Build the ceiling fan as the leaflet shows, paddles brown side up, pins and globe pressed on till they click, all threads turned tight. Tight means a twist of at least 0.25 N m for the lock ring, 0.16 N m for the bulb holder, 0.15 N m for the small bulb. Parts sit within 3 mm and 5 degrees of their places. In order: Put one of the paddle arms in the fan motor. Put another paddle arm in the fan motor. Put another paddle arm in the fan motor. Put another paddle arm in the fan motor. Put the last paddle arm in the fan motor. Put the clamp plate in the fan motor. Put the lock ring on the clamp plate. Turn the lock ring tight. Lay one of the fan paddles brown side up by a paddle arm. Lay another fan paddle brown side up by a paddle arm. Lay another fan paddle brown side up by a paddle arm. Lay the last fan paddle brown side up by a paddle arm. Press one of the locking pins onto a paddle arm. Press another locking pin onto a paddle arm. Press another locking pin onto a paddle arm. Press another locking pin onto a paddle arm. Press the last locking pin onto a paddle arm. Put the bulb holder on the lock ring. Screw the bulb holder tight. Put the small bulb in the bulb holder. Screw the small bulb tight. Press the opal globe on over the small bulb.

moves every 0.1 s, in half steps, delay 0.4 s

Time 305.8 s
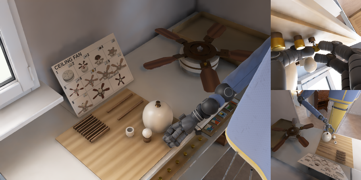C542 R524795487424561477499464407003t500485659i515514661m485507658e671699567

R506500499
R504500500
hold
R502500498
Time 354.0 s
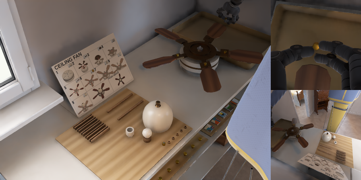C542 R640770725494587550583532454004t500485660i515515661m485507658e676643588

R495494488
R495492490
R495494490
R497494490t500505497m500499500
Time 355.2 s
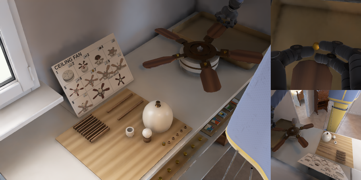C542 R637775722494587550583532454004t500485660i515515661m485507659e677645588

R510468499
R510462497
R508466495
R506480495
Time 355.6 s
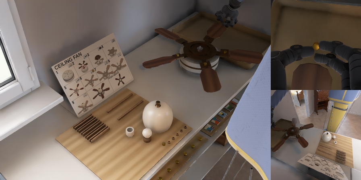C542 R638774724494587550583532454003t500485660i515515661m485507658e676645588

R500490496
hold
hold
hold
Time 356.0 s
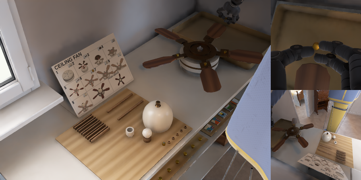C542 R641768724494586550583533454003t500485660i515515661m485507658e680641588

hold
hold
R501492494
hold
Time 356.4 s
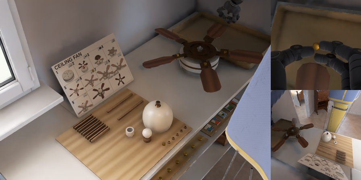C542 R641768724494587550583532454003t500485660i515515661m485507658e680641588

R500494496
hold
hold
R497476492498500500500
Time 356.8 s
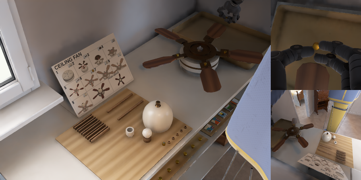C542 R641767724494587550583532454003t500485660i515515661m485507658e680640588

R490458481496498500500
R474460450492494503500
R455474420486490503500
R441484403480488504500
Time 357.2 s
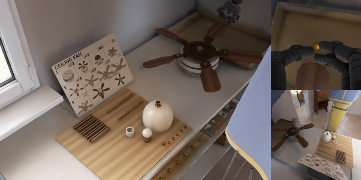C542 R641767724494587549583532454003t500485660i515515661m485507658e680640588

R435490395476486504500
R430496392476486504500e494480503
R432496390476486502500e490486503
R432494390476484502500e490492501
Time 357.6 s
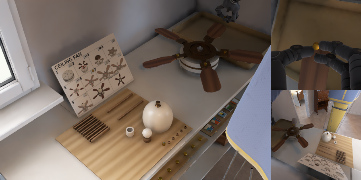C542 R633761711490590543584531456003t500485660i515515661m485507658e688632588

R436496393476486502500e482498506
R442502407478488502500e474502504
R447510422482490502500
R466522453488492501500
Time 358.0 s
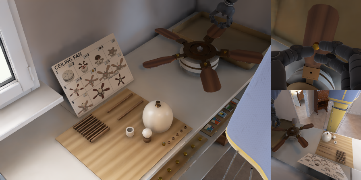C542 R618760688484595526588526461003t500485660i515515661m485507658e691626587

R482530481
R493520495
R498506496498500500500
hold
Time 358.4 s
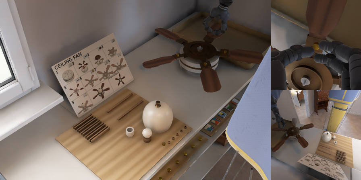C542 R607762670481597512591522465003t500485660i515515661m485507658e690624588

R500494496
R500496496
R498502498502500500500
R496510498502502502500
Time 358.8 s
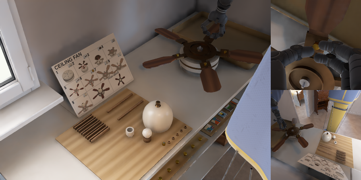C542 R605766669481598510591521465003t500485660i515515661m485507658e687627588

hold
R500500496502500500500
hold
hold
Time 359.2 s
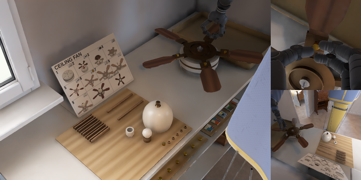C542 R605766669481598510591521465003t500485660i515515661m485507658e686627588

R500494498
hold
hold
R498498500
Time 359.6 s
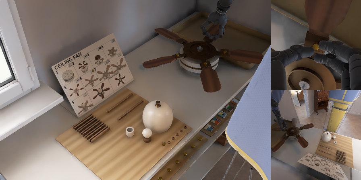C542 R605768669481597511591522465003t500485660i515515661m485507658e687628588

hold
hold
hold
R499498494
R499502494
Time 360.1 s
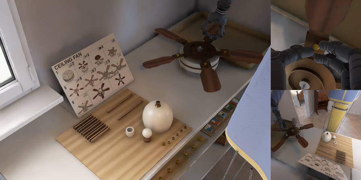C542 R605768669481597511591522465003t500485660i515515661m485507658e686628588

R499504494
R498504496
hold
R500502496
hold
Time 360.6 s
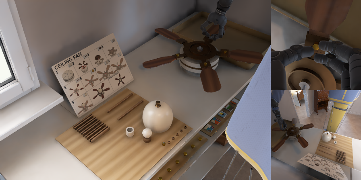C542 R604768669481597511591522465003t500485660i515515661m485507658e686629588

hold
R500502498t500508496i500490495m500498499
R500504498500500498500t500511493i500487493m500495497
hold
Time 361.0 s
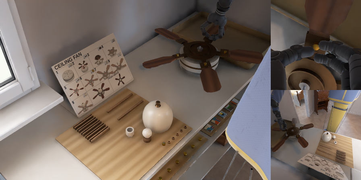C542 R604769669481597512591522465003t500485659i515515661m485507658e686629588

R498504496500500498500t500512494i500486493m500496498
Rt500511494
Ri500485492
R500504496
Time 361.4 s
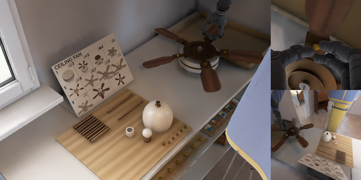C542 R604769669481597512591522465002t500485659i515515661m485505657e685629589

hold
Rt500512493i500483491m500498499
R498506496496500498500t500517490i500479488m500495497
R496508498494500497500t500518489i500479487m500494496
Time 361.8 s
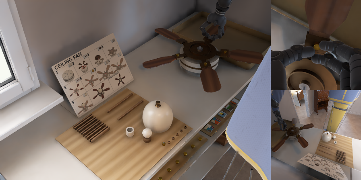C542 R604769669482598512591521465000t500486658i515516661m485501656e685629589

R494510499493500495500i500477487
R496512498494500497500m500495497
hold
hold
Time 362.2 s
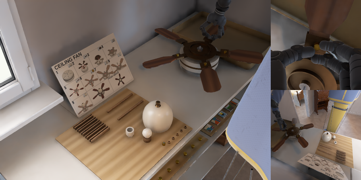C542 R604769669482598510591520465000t500487658i515517661m485500655e684629589

hold
R496512496499500494500t500519488i500473483m500493495
R494514497499500490500t500521487i500471482m500491494
R492516497499500488500t500523484i500472484
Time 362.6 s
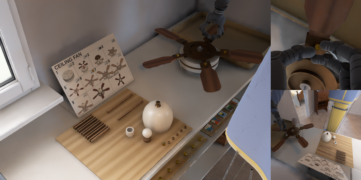C542 R604769670484598507592517464000t500488657i515518662m485500655e679630590

R492516497499500490500
R493514495m500491494
hold
hold
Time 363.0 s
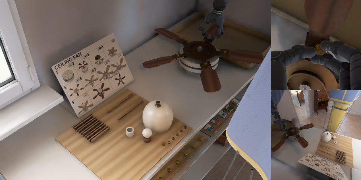C542 R604770670489599507592513463000t500489656i515519662m485499655e676629590

R495514494
R493512495
R492512495
hold
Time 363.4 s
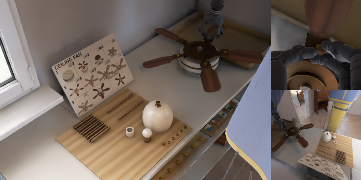C542 R603770670492599508592510463000t500490656i515520662m485499655e672629590

R491512493
hold
hold
R492514495498500496500
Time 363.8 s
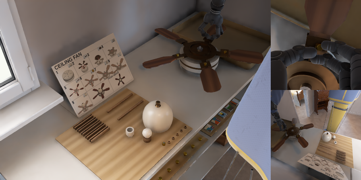C542 R603770670493599508592510463000t500491655i515520662m485499655e671629591

R492514495499500490500
R491514493499500488500
R493516495497500488500
R493516495497500488500
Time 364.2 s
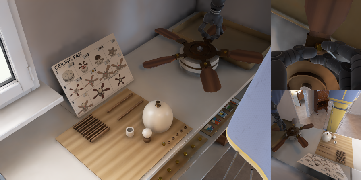C542 R603770670493599507592509463000t500491656i515520662m485499655e671629591

R495514492499500488500
R497512492
hold
hold
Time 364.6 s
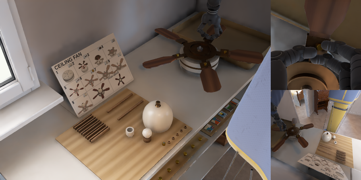C542 R603771670502600507593501462000t500491655i515521662m485499655e664629591

R499512492498500496500
R497512492497500492500
R495512492497500492500
hold
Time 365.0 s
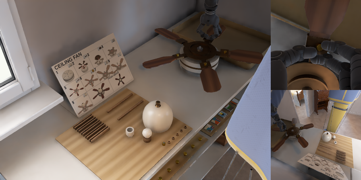C542 R602771670506600507593497462000t500491656i515520662m485499655e659630591

hold
R501504494
R501496494
hold
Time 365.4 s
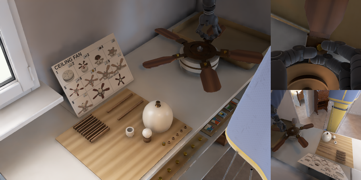C542 R602771670511599506592492462000t500491655i515520662m485499655e654630591

hold
Rt500516489i500476488m500493495
Rt500506497i500491497m500497499
Rt500499500i500501500m500501500
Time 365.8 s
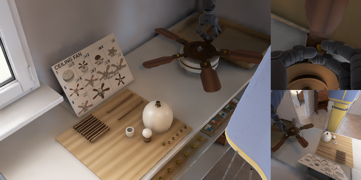C542 R602771670511599506592492462000t500491656i515520663m485499655e654630591

Rt500498500i500502500m500502500
Rt500497499i500504500m500503499
Rt500496500i500505500m500504500
Rt500492501i500507498m500516502
R500496496t500492502i500504498m500516504
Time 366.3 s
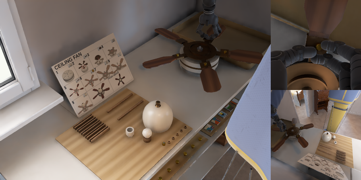C542 R603770670511599506592492462000t500489657i515520663m485500656e654629591

Rt500491503i500499498m500514504
Rt500492503i500495499
Rt500493503i500494499
R500496498t500493503m500502501
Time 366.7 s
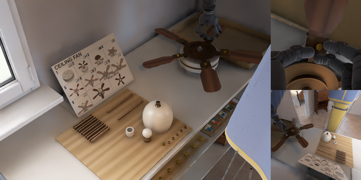C542 R603771670511599506592492462010t500485656i515526662m485509656e654630591

R500492498i500497500
R500486496t500495503
R501482494
R504484496t500501501
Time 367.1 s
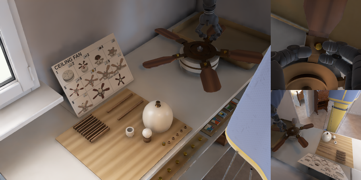C542 R603770670511599506592492462019t500479657i515522660m485519659e655629591

Rt500504499
hold
R500498496
hold
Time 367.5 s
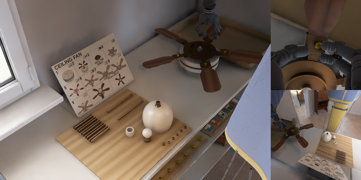C542 R603768670511599506592492462023t500474660i515520660m485520660e656628591

hold
hold
R499498494
hold
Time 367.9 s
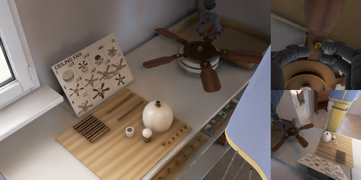C542 R603768670511599506592492462020t500478659i515520660m485520660e656627591

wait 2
R500476496500504500500t500492500i500509500m500509500
R498458496500510500500t500485502i500517504m500517504
R480460502496528500500t500483509i500524516m500524516
R461478507492544501500t500476517i500526517m500526517
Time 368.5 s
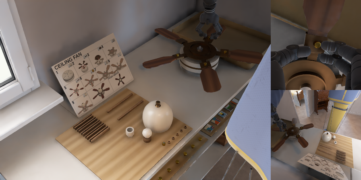C542 R603768669511599506592492462020t500478659i515520660m485520660e656628591

R447490513490552501500t500471515i500527512m500527512
R447494515492554503500t500477508i500518504m500518504
R449494513492552503500
R457494508492552503500t500496499e356570462
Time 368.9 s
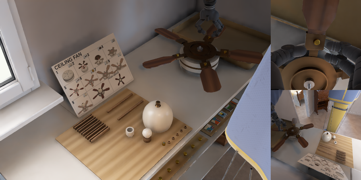C542 R601762670511599503588492453047t500465662i515535666m485535666e655626591

R458494504494548505500e360572456
R462490505496542504500e382570454
R460492503496540504500e416556463
R460490503498542504500e469520485
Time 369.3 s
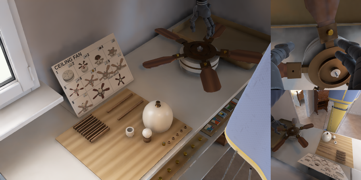C542 R590761673508599492563489423102t500436677i515561678m485561678e633636588

R462488503499544506500e504490504
R462490505497550508500e510494505
R460492505497554508500e491532489
R457494510499554508500e485542485
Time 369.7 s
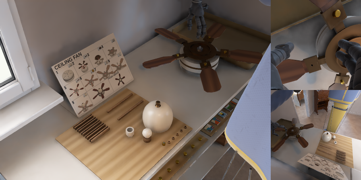C542 R582761676501599486537487408104t500436677i515562678m485562678e611647580

R453496508499554510500e495526494
R453492508501554510500e512502503
R457490508503554510500e523490508
R455488508503554512500e525488514
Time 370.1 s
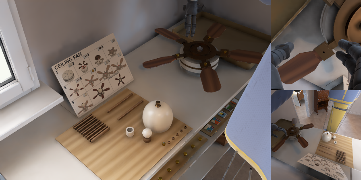C542 R570759678491598484498484401104t500436676i515562678m485562678e609646580

R455490508503554512500e516504505
R454498506503552510500e504518498
R458510502505548508500e499530494
R472520498505532506500e487538489
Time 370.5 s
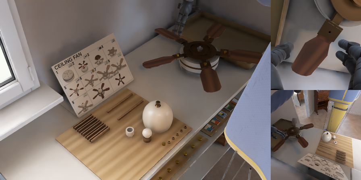C542 R559759682479597490460482410104t500436676i515562678m485562678e611646581

R490526495502514504500e470540483
R497518490
R501502490
R505496490500502500500
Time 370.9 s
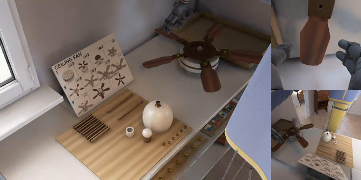C542 R548760685471596502429480432104t500436676i515562678m485562678e615646582

hold
hold
R507508485502500500500
R507520483
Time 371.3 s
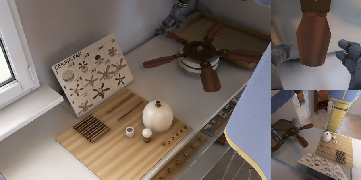C542 R546764686470595504426479436104t500436676i515562678m485562678e613649581

R509524483502500500500
R505518486
R505512490e483524487
R503508488e481520490
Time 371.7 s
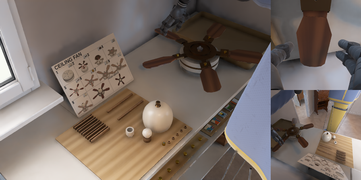C542 R546765686470595505425479437104t500436676i515562678m485562678e613650580

R503502488e485516491
hold
hold
R505494490t500507500i500496500m500495500
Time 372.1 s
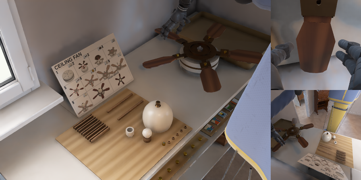C542 R547771685470595505425480437104t500436676i515562678m485562678e613653580

Rt500508500i500488500m500488500
Rt500506500m500489500
Rt500507500i500495500m500495500
Rt500496500
